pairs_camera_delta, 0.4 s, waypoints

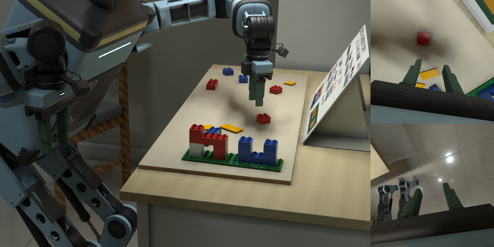R -259 39 1183, -1 93 37, -39 34 -86, 46. L 205 -71 1722, -1 93 36, 23 35 -91, 46. Base. Camera 1436, 0 -93 -36

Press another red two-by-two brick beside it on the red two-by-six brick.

R: position x=+0 y=+0 z=+0 | L: position x=+31 y=+18 z=+48 rotation rx=+0.3 ry=-4.8 rz=-2.2 | base forward=+0 left=+0 turn_left=+0.0
